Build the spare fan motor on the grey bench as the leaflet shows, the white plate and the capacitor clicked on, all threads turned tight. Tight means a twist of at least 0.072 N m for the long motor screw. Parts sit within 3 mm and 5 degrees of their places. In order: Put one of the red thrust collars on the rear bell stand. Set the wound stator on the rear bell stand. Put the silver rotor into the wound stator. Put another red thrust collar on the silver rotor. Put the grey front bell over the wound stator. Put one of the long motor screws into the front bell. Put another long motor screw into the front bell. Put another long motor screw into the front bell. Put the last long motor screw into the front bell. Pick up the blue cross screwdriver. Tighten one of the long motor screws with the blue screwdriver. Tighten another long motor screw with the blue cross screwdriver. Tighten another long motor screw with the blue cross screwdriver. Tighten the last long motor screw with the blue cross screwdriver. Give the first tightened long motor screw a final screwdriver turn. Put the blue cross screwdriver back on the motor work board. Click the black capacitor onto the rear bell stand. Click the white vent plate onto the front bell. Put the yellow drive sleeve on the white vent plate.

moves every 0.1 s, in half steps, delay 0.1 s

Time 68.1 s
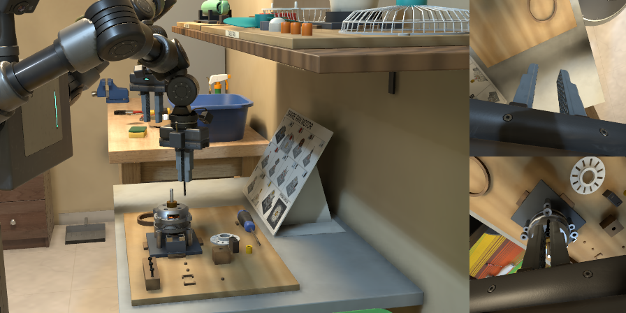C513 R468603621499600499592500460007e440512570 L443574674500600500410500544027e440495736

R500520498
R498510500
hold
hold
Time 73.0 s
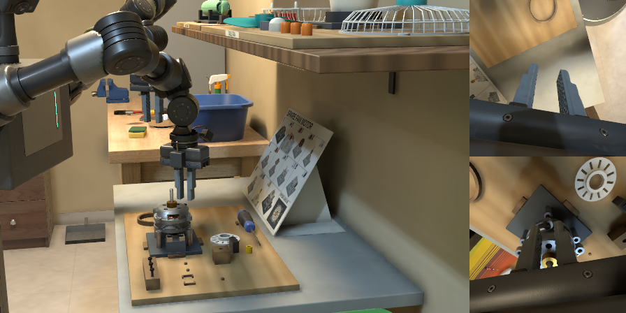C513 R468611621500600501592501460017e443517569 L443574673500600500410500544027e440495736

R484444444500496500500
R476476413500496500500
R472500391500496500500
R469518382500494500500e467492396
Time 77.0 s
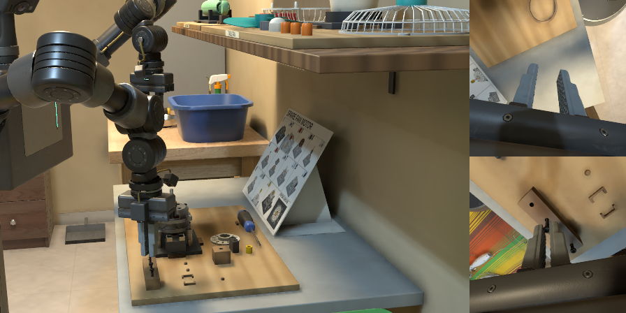C513 R453625564500600500595500470008e428526519 L443574673500600500410500544027e440495736

R500406524500502500500e475424517
R499428551500504500500e495438538
R503460585500508502500e521458563
R503482609500510502500
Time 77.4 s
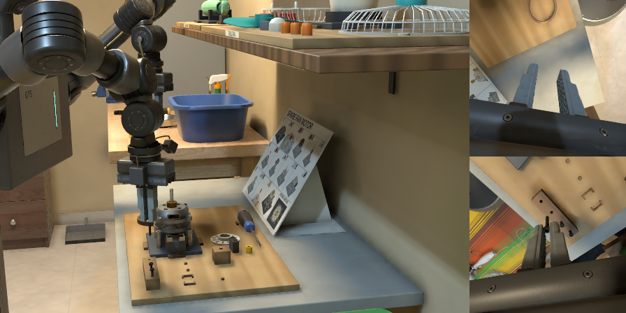C513 R453608571501600500595499468008e424514521 L443574673500600500410500544027e440495736

R503496619500510500500
R502498615500508500500
R500500591502508500500
R499500561502506500500
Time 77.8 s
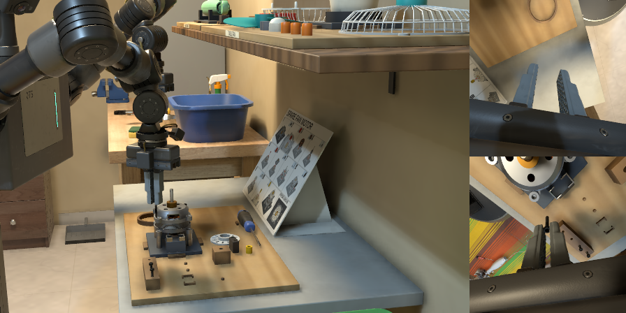C513 R454606593500600500592500462008e433511539 L443574673500600500410500544027e440495736

R499502531
hold
hold
hold
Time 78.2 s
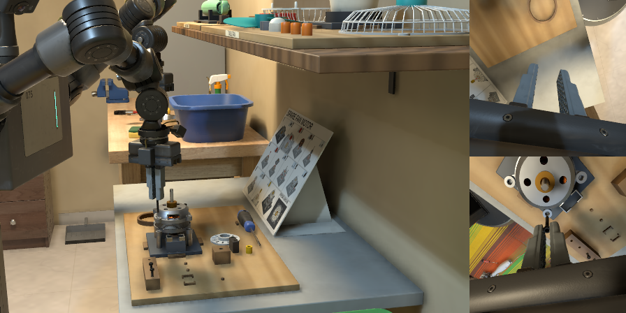C513 R454606599500600500592500460008e436511546 L443574673500600500410500544027e440495736

hold
R500504500
R500510500
R500514500
R500514500
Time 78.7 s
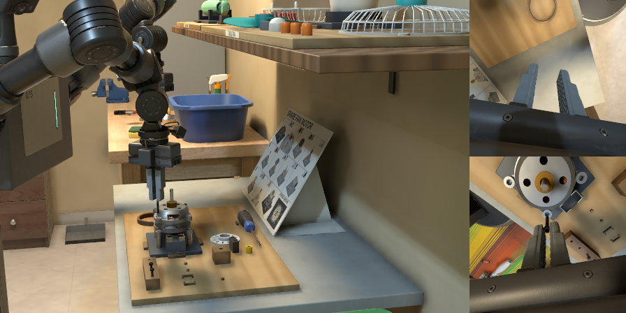C513 R454607599500600500592500460008e436511546 L443574673500600500410500544027e440495736

R500514500
R500514500
R500514500
R500514500
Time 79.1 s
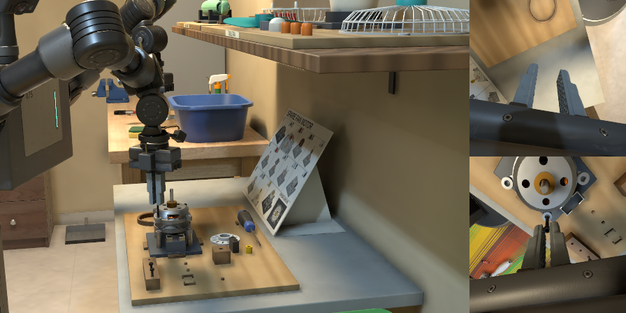C513 R454609599500600500592500460008e437513546 L443574673500600500410500544027e440495736

R500514500
R500514500e498494502
R500514500
R500514500
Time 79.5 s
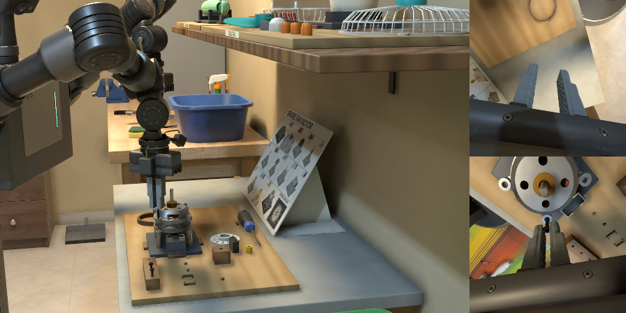C513 R454611599500600500592500460008e438514546 L443574673500600500410500544027e440495736

R500514500
R500514500
R500514500
R500514500
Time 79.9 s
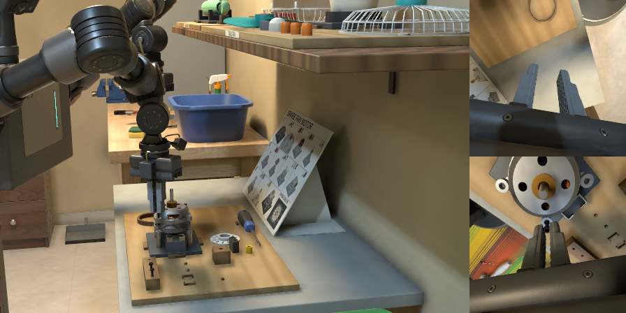C513 R454614599500600500592500460008e438516547 L443574673500600500410500544027e440495736

R500512500
R500512500
R500514500
R500516500
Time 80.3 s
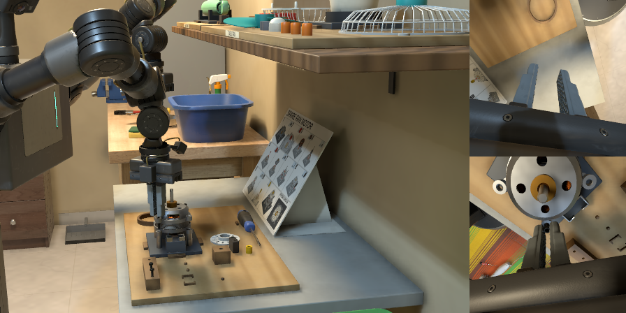C513 R454616599500600500592500460008e439517547 L443574673500600500410500544027e440495736

R500512500
hold
hold
R500504500500500498510
hold
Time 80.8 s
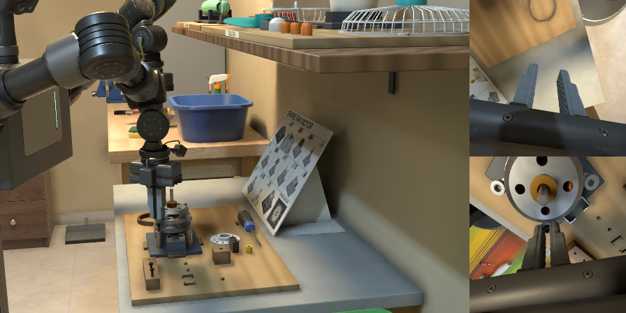C513 R454617599500600500592500460008e440519547 L443574673500600500410500544027e440495736

hold
hold
hold
hold
R500488498
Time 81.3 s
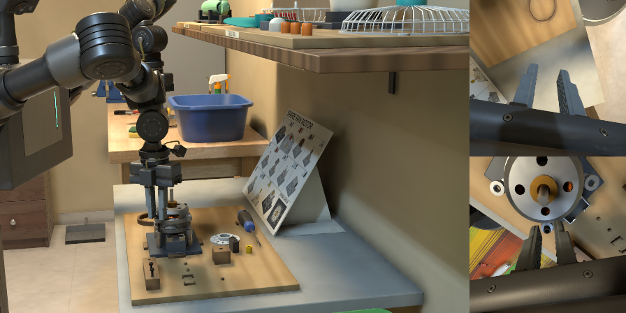C513 R454618599501600500592499460018e440519547 L443574673500600500410500544027e440495736

R501474494500496500511
R502470477500488500500
R500478457500478502500
R501498435500468502500
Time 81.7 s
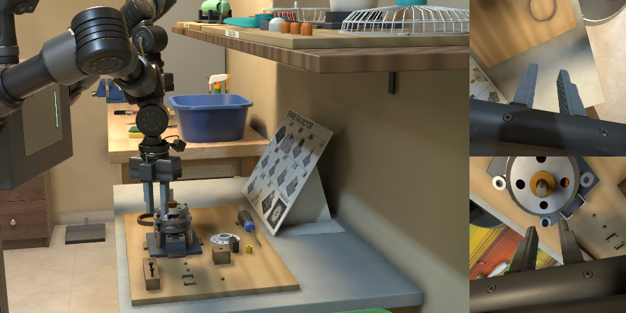C513 R454613597501600500593499463029e438516545 L443574673500600500410500544027e440495736

R500516421500462500500
R501526414500458500500e470504434
R503526416500458500500
R503524416500458500500
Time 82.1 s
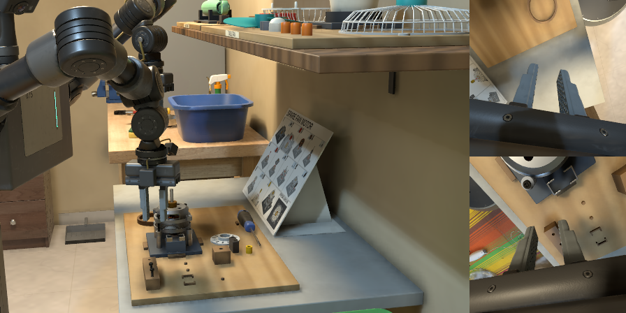C513 R454615583501600501599499487029e433516533 L443574673500600500410500544027e440495736

R501526414498456500500
R501526416498458500500
R502524420500460500500e467526441
R501518439500470500500e471524450
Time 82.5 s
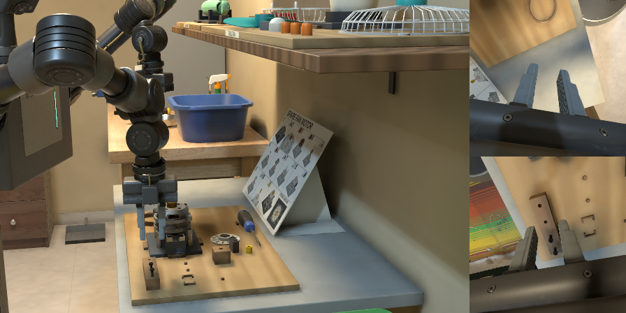C513 R455619567500600500599500516029e427520521 L443574673500600500410500544027e440495736

R500514457500480500500
R500508480498488500500
hold
hold
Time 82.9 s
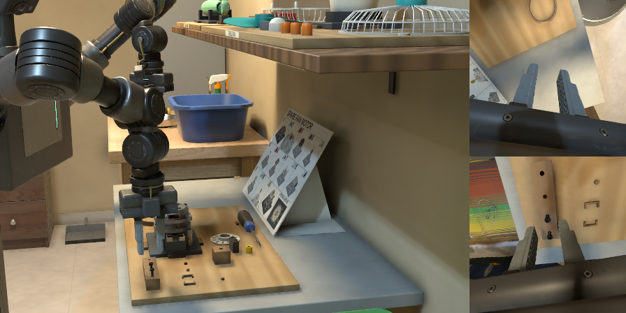C513 R455622557500600501595500531029e423524514 L443574673500600500410500544027e440495736

hold
hold
R500508500
R500516500
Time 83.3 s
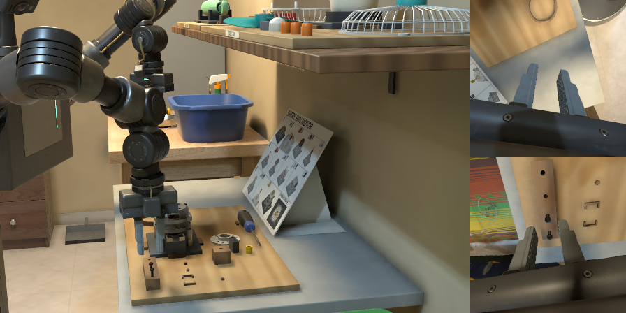C513 R455622557500600500595500532029e423524514 L443574673500600500410500544027e440495736

R502530500
R502538500500502500500
R502534498
R500524498
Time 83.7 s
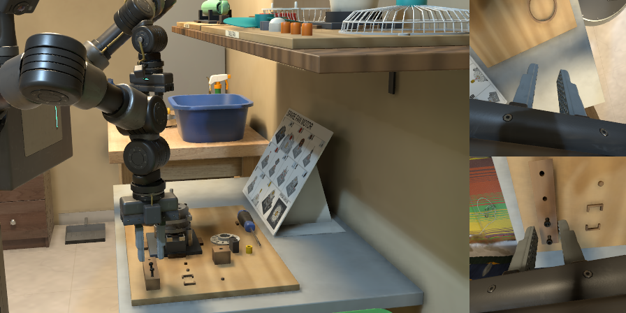C513 R455626557500600500595500531029e425527514 L443574673500600500410500544027e440495736

R500512500
hold
hold
R500502500500500500471
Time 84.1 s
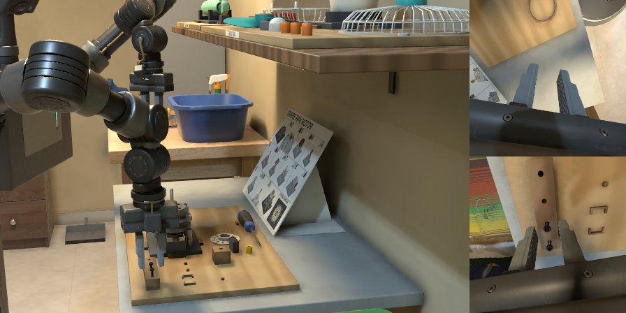C513 R455629557500600500595500531029e426529514 L443574673500600500410500544027e440495736

hold
hold
hold
hold
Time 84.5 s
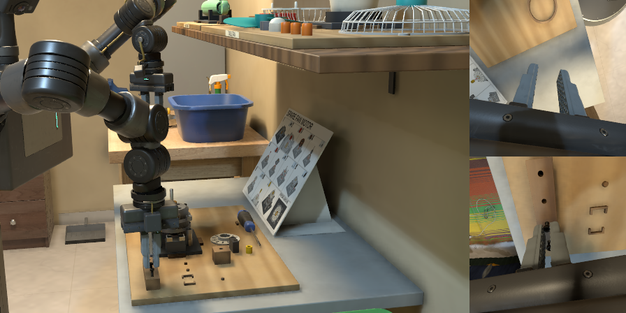C513 R455629557500600500595500531008e426529514 L443574673500600500410500544027e440495736

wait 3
R500482500
R500458500
R500424502
R501404506500498500500
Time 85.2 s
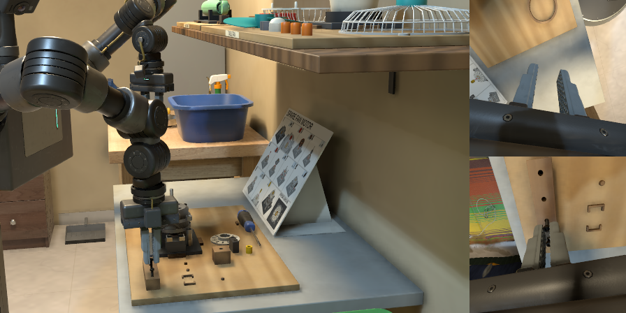C513 R456626557500600500595500531008e424527514 L443574673500600500410500544027e440495736

R509408527500492500500e481428520
R517430552500484500500e506440544
R531462582500474502500e533456571
R539486605500468502500e553476590
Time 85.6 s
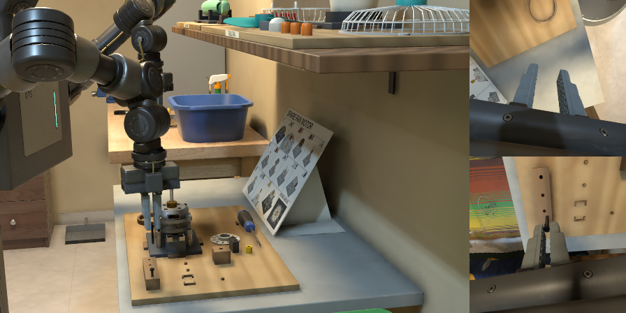C513 R457608561501600500593499536008e422515517 L443574673500600500410500544027e440495736

R545498616500464500500
R544500618500464498500
R541500615500464500500
R540500611500466500500
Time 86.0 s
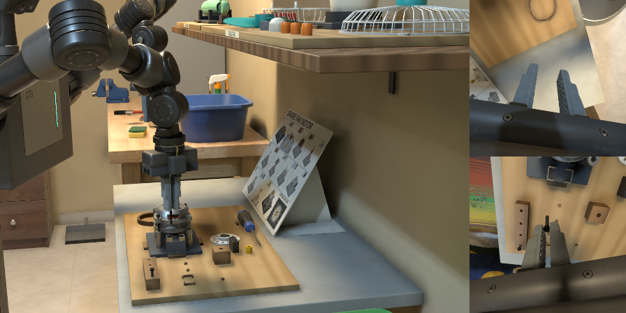C513 R465606583500600500583500556008e433513536 L443574673500600500410500544027e440495736

R535500591502472500500
R524500565502480498500
R512500532
R504502509
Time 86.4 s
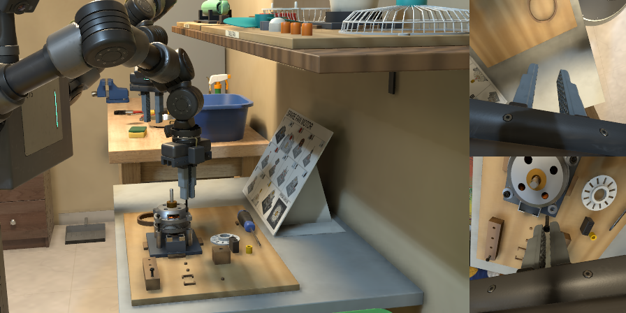C513 R472606601500600500570500571008e439513554 L443574674500600500410500544027e440495735

hold
R500502498500500500500
hold
R500504500
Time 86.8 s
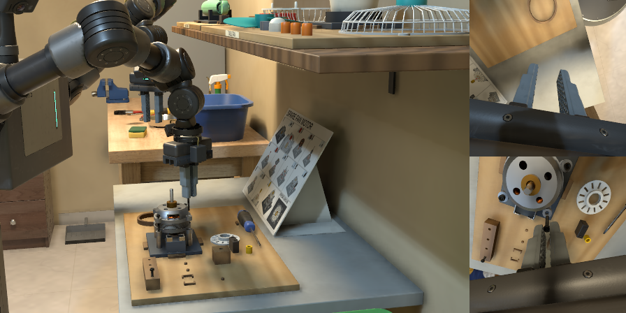C513 R472606603500600500569500572008e440513555 L443574673500600500410500544027e440495736

R500508500500500502500
R500514498
R500514498
R500514500
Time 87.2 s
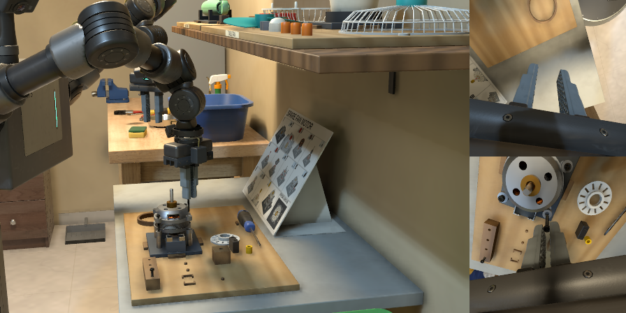C513 R472607603499600500569500572008e440514555 L443574673500600500410500544027e440495736

R500514500
R498514500
R500514500
R500514500
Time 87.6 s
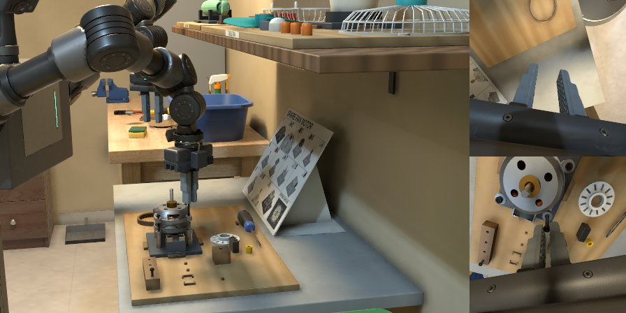C513 R472609603499600500569500572008e441516555 L443574673500600500410500544027e440495736

R500514500
R500514500
R500514500
R500514500
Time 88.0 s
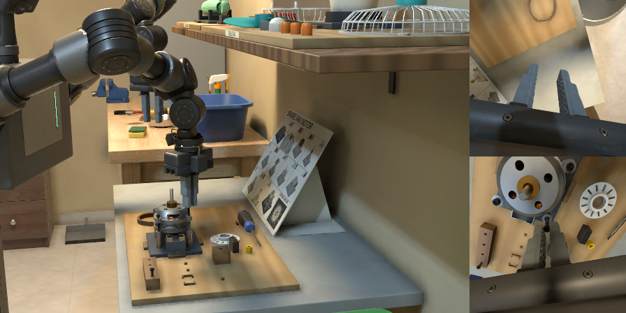C513 R472612603499600500569500572008e441517555 L443574673500600500410500544027e440495736

R498514500
R500514500
R500514500
R500512500
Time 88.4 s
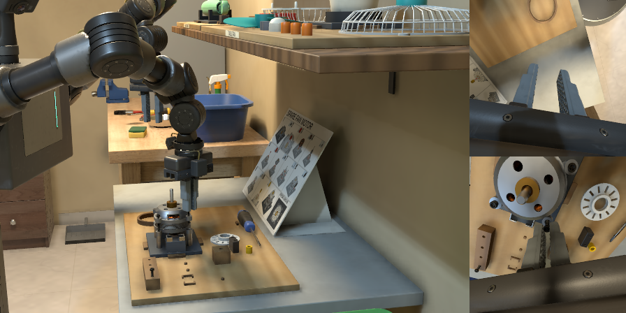C513 R472614603499600500569500572008e442519555 L443574673500600500410500544027e440495736

R500514500
R500514500
R500514500
R498510500
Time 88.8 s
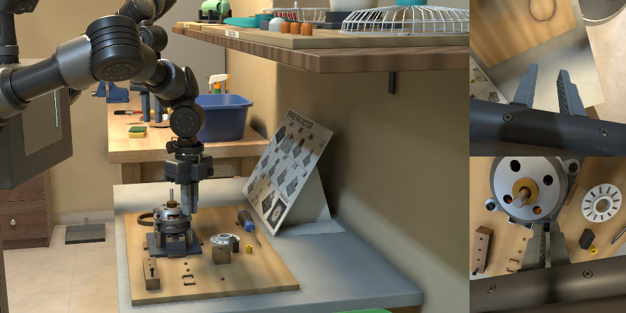C513 R472616603499600500569500572008e443521555 L443574673500600500410500544027e440495736

hold
R500504500
hold
hold
R500504500500500500510
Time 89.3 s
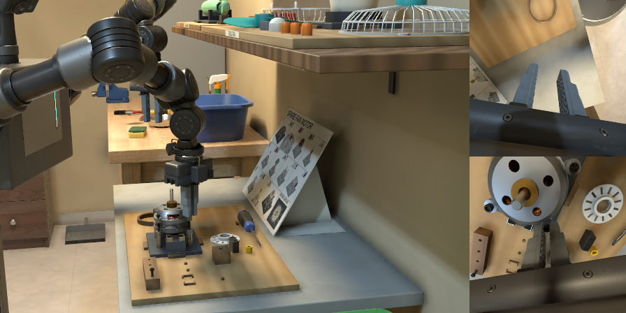C513 R472617603499600500569500572008e443521555 L443574673500600500410500544027e440495736

hold
hold
hold
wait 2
R500490498
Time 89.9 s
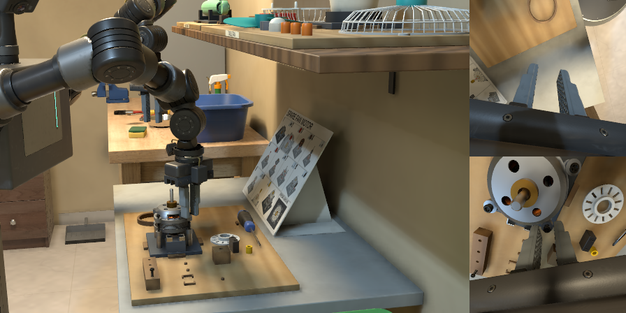C513 R472617603499600500569500572018e443521555 L443574673500600500410500544027e440495736

R497476492500500500511
R491466473
R483468448500502500500e469462453
R473482419500504500500e463468427
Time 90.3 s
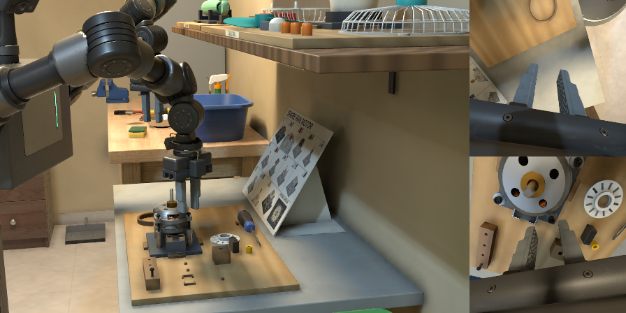C513 R471612600499600500569500572029e441518553 L443574673500600500410500544027e440495736

R466500400500506500500
R465512393500506500500
R466520392500506500500
R466528392500506500500
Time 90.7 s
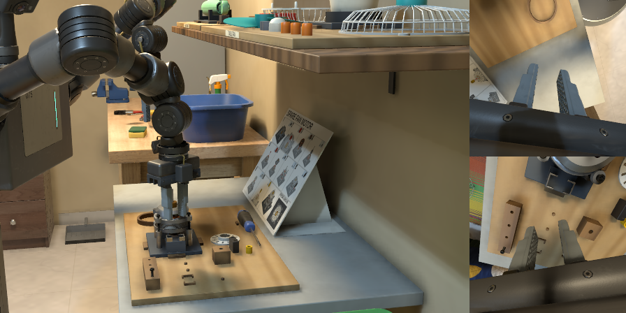C513 R465612580500600500572500569029e434516537 L443574673500600500410500544027e440495736

R465534397500506500500
R466538400498506500500
R469538406498506500500
R477530429
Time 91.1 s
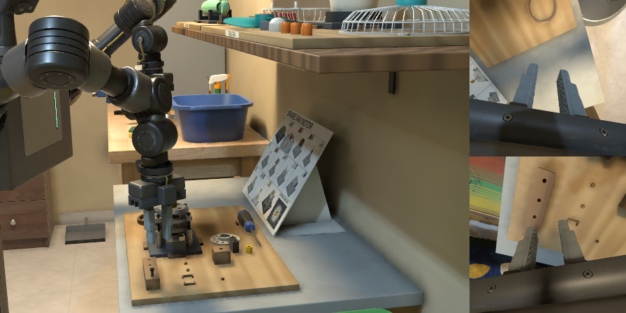C513 R459618560500600500575500566029e426520519 L443574673500600500410500544027e440495736

R483522452500504500500e472522458
R492512477e483516475
hold
hold
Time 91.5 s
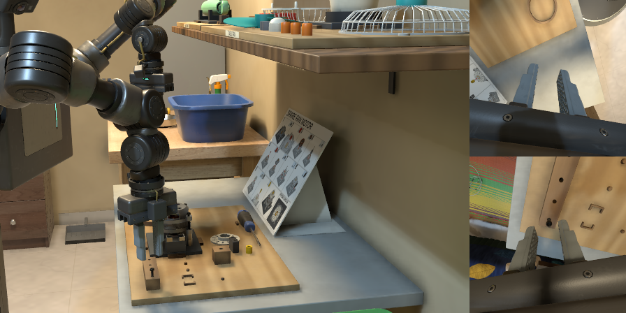C513 R456622551500600501576499565029e420525510 L443574673500600500410500544027e440495736

hold
hold
hold
R500508498
R500516500
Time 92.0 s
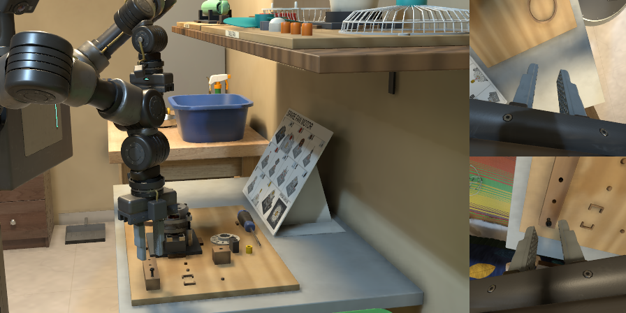C513 R456622551500600500576500565029e420525510 L443574673500600500410500544027e440495736

R500528500
R500536500
R502534500
R502526500
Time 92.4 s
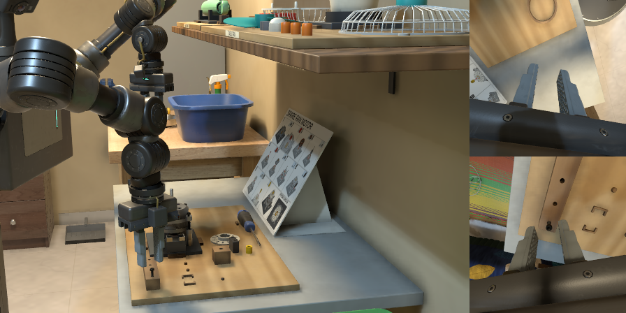C513 R456626551500600500576500565029e421528510 L443574673500600500410500544027e440495736

hold
R498506500
hold
R500502500500500500471
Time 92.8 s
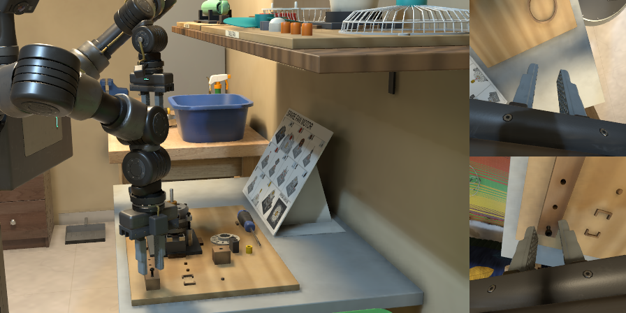C513 R456629551500600500576500565029e422530510 L443574673500600500410500544027e440495736

hold
hold
hold
hold
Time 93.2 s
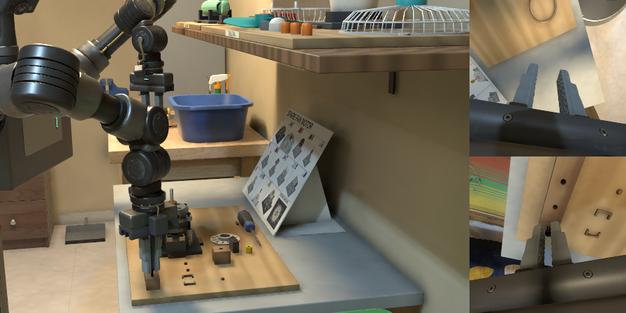C513 R456629551500600500576500565008e422530510 L443574673500600500410500544027e440495736

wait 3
R500486500 L500502500500494500500
R500468500 L500502500500488500500
R500436500 L500502500500478500500
R499414504 L498502500500470500500e492490499
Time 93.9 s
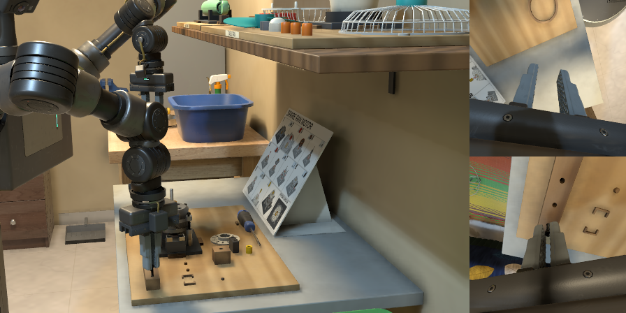C513 R456626551500600500576500565008e421529510 L443574673500600500409500540027e440495736

R497406519 L498502500500464500500
R495420538498498502500 L498502500500460500500
R494446568498496502500e515448548 L500504502500460500500
R495468594500496500500e529458562 L502504502500460500500
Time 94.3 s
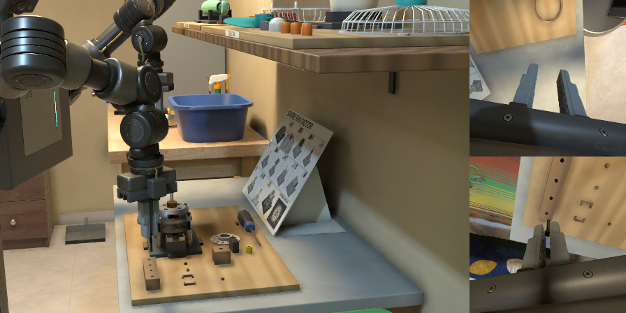C513 R456609554500600500576500565008e418518512 L443574673500600500402500519027e439494735

R491484611500496500500e539468572 L502502502500460500500
R490488616500494500500e542474578 L500502500500460500500
R488490616e543476584 L498502500500460500500
R490490616502494500500e540478586 L498502500500460500500
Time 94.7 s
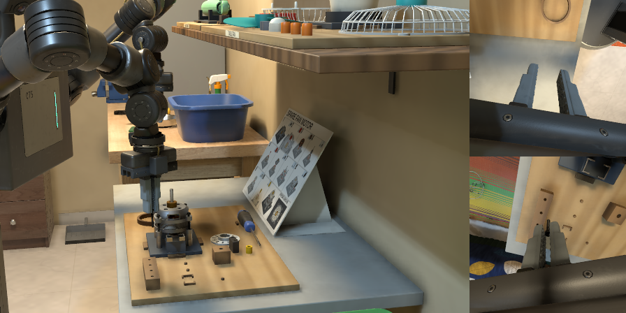C513 R454604574500600499574501567008e426512525 L443574673500600500400500491027e439494735

R491490618502494500500e535480591 L500502500500460500500
R491492618502494500500e531482594 L500502500500460500500
R490492616500494500500e526482597 L500502500500460500500
R490494612e522486598 L500502500500460500500
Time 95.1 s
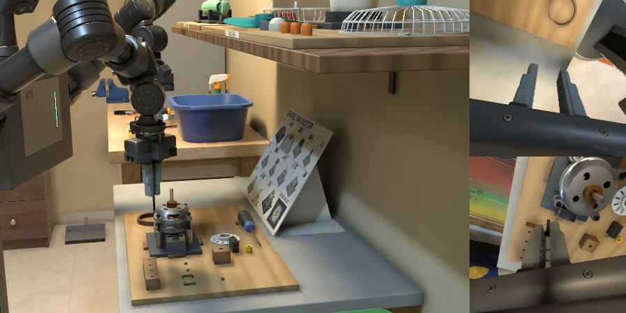C513 R452602597500600500571500570008e434509544 L443574673500600500407500464027e439494735

R492506591500496500500e518498580 L500504500500462500500
R494520568e517506560 L500502500500464500500
R497530537e512510534 L500502498500472500500
R499528514 L500502498500482500500
